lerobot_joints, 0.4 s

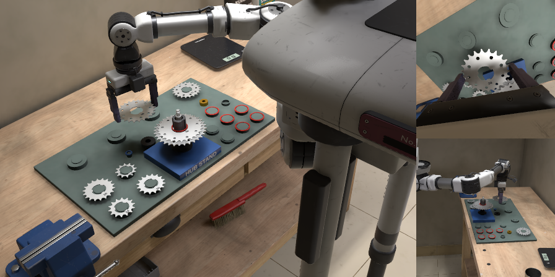R joints 47 100 -85 101 101 -92 65, 742 41 129, 0 1 -100, -18 -98 -1, 99. Torso joints 662. Base. Camera -149 628 840, 57 -54 -62, -71 -70 -6
{"j1.pos": 46.9, "j2.pos": 100.1, "j3.pos": -85.1, "j4.pos": 101.2, "j5.pos": 101.0, "j6.pos": -92.4, "j7.pos": 65.1, "grip.pos": 90, "t1.pos": 661.7, "forward.pos": 0.0, "left.pos": 0.0, "turn_left.pos": 0.0}

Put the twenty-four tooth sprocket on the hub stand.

{"j1.pos": 58.2, "j2.pos": 103.9, "j3.pos": -76.6, "j4.pos": 114.8, "j5.pos": 108.4, "j6.pos": -95.5, "j7.pos": 68.8, "grip.pos": 73, "t1.pos": 662.0, "forward.pos": -0.1, "left.pos": 0.0, "turn_left.pos": 0.0}
